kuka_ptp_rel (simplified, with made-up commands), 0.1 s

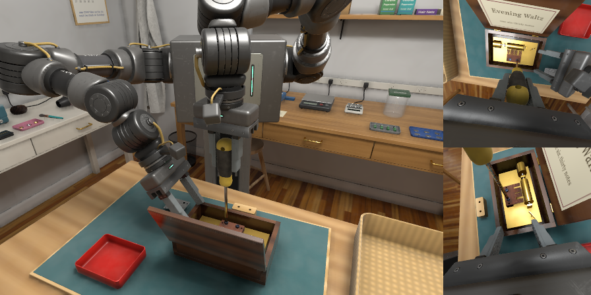R joints 102 35 -106 115 -43 -2 101, 525 -85 82, 21 54 -82, 93 -36 0, 59. L joints 126 -7 -117 75 -70 43 144, 540 -7 212, 0 1 -100, -45 -89 -1, 33. Torso joints 682. Camera 1002 -7 488, -88 -2 -47, -1 100 -1

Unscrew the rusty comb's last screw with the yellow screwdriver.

R: PTP_REL {A1 0.01, A2 0.01, A3 0.00, A4 0.06, A5 -0.01, A6 -0.04, A7 0.03}
R: GRIP(59.6)
L: PTP_REL {A1 0.31, A2 -0.06, A3 0.01, A4 -0.21, A5 -0.21, A6 0.37, A7 -0.23}
L: GRIP(0.4)
